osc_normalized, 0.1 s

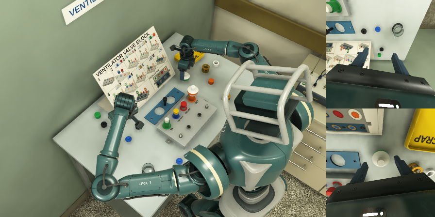R 616 -174 63, 0 0 -100, 50 -87 0, 76. L 453 299 223, 29 1 -96, 0 100 0, 66. Base. Camera -213 564 1299, 47 -33 -82, -59 -81 -1

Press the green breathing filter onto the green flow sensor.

[0.006, -0.002, -0.051, 0.000, 0.000, 0.000, -0.37, 0.000, 0.000, 0.000, 0.000, 0.000, 0.000, -0.21, 0.000, 0.000, 0.000]
